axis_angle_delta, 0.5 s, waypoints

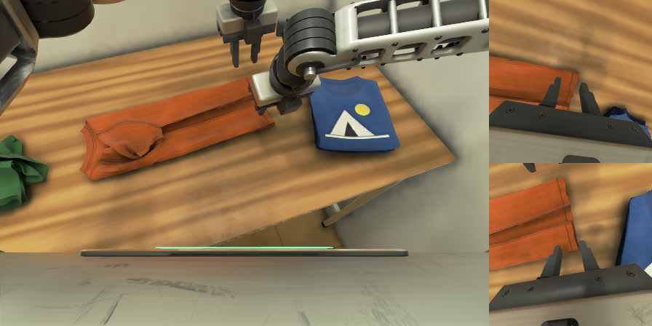R 432 -56 864, 34 12 -93, 34 -94 0, 34. L 566 -1 879, 9 3 -100, 34 -94 0, 36. Base. Head 0 63. Camera 103 0 1242, 45 0 -89, 0 -100 0

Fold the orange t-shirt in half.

right position: 0.0 -0.1 -4.4; rotation: -0.74 0.68 0.00 0.8
left position: 0.1 -0.7 -5.9; rotation: -0.05 -0.74 -0.67 0.2
base: 0.0 0.0 0.0
